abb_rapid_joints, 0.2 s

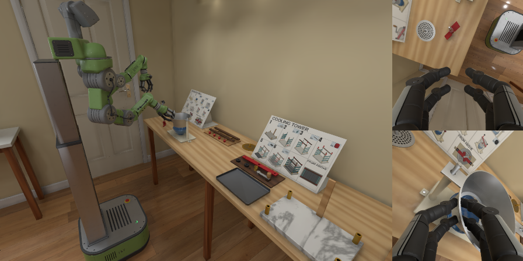R joints -42 -11 63 51 121 86 -111, 580 69 144, 71 -8 -70, 42 -75 52, 0, tips 19 -5 145, 18 6 146, -18 7 146, -18 -5 146. L joints 28 12 93 16 110 164 98, 513 411 311, 7 -3 -100, -94 -32 -5, 25, tips 18 21 147, 18 -21 147, -18 -21 147, -18 21 147. Torso joints 738. Base. Camera -40 -1219 668, 50 76 -41, 84 -55 1
T_ROB_R: MoveAbsJ [-41.9,-11.0,63.0,51.4,120.7,85.8,-110.9], vmax, fine, tool0;
T_ROB_R: g_MoveTo 0.0;
T_ROB_R: Set_thumb [18.8,-5.0,144.8];
T_ROB_R: Set_index [18.4,6.5,146.2];
T_ROB_R: Set_middle [-18.4,6.8,146.5];
T_ROB_R: Set_ring [-18.4,-5.3,146.1];
T_ROB_L: MoveAbsJ [28.0,11.7,93.2,15.9,109.6,164.0,98.4], vmax, fine, tool0;
T_ROB_L: g_MoveTo 25.3;
T_ROB_L: Set_thumb [18.4,20.7,146.6];
T_ROB_L: Set_index [18.4,-20.6,146.8];
T_ROB_L: Set_middle [-18.4,-20.6,146.9];
T_ROB_L: Set_ring [-18.4,20.6,146.9];
Set_torso [738.4];
Set_base [0.0,0.0,0.0];

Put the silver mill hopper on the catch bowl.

T_ROB_R: MoveAbsJ [-42.0,-11.0,63.0,51.4,120.2,85.9,-111.0], vmax, fine, tool0;
T_ROB_R: Set_thumb [18.8,-6.0,144.8];
T_ROB_L: MoveAbsJ [26.5,11.1,90.1,19.7,113.4,158.7,91.8], vmax, fine, tool0;
T_ROB_L: g_MoveTo 25.4;
T_ROB_L: Set_thumb [18.4,20.8,146.6];
T_ROB_L: Set_index [18.4,-20.7,146.8];
T_ROB_L: Set_middle [-18.4,-20.7,146.8];
T_ROB_L: Set_ring [-18.4,20.7,146.8];
